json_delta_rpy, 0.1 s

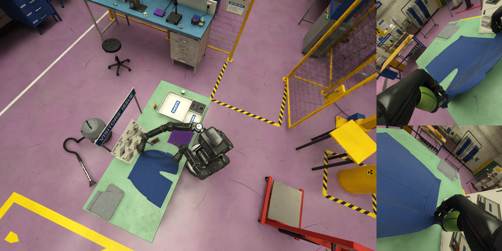R 683 -375 94, 5 2 -100, 92 40 6, 0, tips 15 51 122, 23 61 126, 4 63 123, -13 59 121, -27 60 110. L 437 -75 222, -1 1 -100, -96 -27 1, 0, tips 18 -35 124, 21 -49 125, 3 -45 125, -13 -47 122, -28 -49 109. Base. Camera 629 230 1893, -28 -30 -91, -83 56 7

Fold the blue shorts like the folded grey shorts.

{"right": {"position": {"x": 0.3, "y": 0.6, "z": -0.1}}, "left": {"position": {"x": 0.4, "y": 0.6, "z": -0.1}}, "base": {"forward": 7.6, "left": 7.6, "turn_left": -0.3}}
